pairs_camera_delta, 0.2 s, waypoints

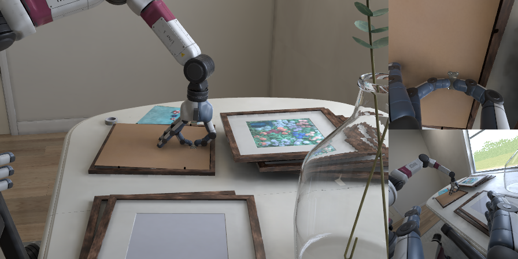R -338 32 708, 52 -26 81, 82 42 -39, 126, tips 0 -75 145, 23 74 147, 0 74 147, -23 74 147. L 0 49 1375, -6 92 38, 100 7 -2, 4, tips 0 9 127, 23 -98 133, 0 -13 129, -23 -98 133. Camera 1333, -1 -93 -38

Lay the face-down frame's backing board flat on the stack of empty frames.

R: position x=+1 y=+0 z=+0 | L: position x=+0 y=+0 z=+0 rotation rx=+0.1 ry=+0.1 rz=-0.2 grip=-3 thumb thumb_x=+0 thumb_y=-1 thumb_z=+0 index index_x=+0 index_y=+6 index_z=+5 middle middle_x=+0 middle_y=+2 middle_z=-1 ring ring_x=+0 ring_y=+5 ring_z=+3
